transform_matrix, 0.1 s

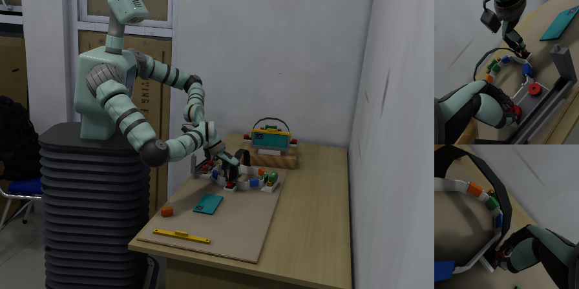R 513 -157 55, 0 0 -100, 97 -26 0, 13, tips 13 27 105, 18 51 105, 4 53 106. L 437 27 65, -1 0 -100, -91 42 1, 11, tips 12 -28 104, 18 -51 106, 4 -52 105. Base. Camera 430 -1714 685, 2 95 -30, 100 0 6
right matrix: 0.257 0.966 0.000 0.513 0.966 -0.257 -0.003 -0.157 -0.003 0.000 -1.000 0.055; gripper: 0.013; thumb: 0.013 0.027 0.105; index: 0.018 0.051 0.105; middle: 0.004 0.053 0.106
left matrix: -0.422 -0.907 -0.008 0.437 -0.907 0.422 -0.004 0.027 0.007 0.006 -1.000 0.065; gripper: 0.011; thumb: 0.012 -0.028 0.104; index: 0.018 -0.051 0.106; middle: 0.004 -0.052 0.105
base: 0.000 0.000 0.000

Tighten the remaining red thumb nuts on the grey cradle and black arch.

right matrix: -0.010 1.000 0.000 0.513 1.000 0.010 0.007 -0.158 0.007 0.000 -1.000 0.049; gripper: 0.012; thumb: 0.012 0.027 0.105; index: 0.018 0.052 0.105; middle: 0.004 0.051 0.105
left matrix: -0.156 -0.988 0.001 0.436 -0.988 0.156 -0.005 0.025 0.005 -0.002 -1.000 0.064; gripper: 0.012; index: 0.017 -0.051 0.105
